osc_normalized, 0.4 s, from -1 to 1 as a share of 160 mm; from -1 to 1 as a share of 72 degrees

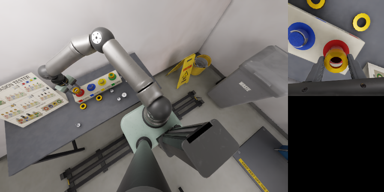R 507 387 105, 0 0 -100, -50 86 0, 46. Base. Camera -20 120 754, 31 -20 -93, -53 -85 0

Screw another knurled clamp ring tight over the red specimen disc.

[0.001, 0.000, -0.052, 0.000, 0.000, -0.007, 0.36, 0.000, 0.000, 0.000]
